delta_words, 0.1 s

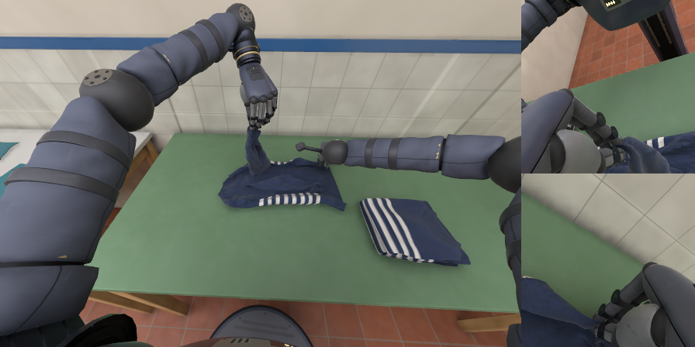R 246 476 529, 8 97 22, 31 -23 92, 0, tips 15 40 125, 22 51 126, 6 49 126, -13 47 122, -28 49 109. L -18 243 424, 0 100 0, -43 0 90, 0, tips 19 -40 125, 23 -53 126, 8 -50 126, -13 -47 121, -27 -49 109. Head 7 46. Camera 521, 0 72 70, 100 0 0

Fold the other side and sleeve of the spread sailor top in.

R near 1 tipaway 0 open 1t504535482i496480491m499489494r500501500l500501500 L left 1 near 4 cw 2t501464481i496519491m496512494r500500500l500499500
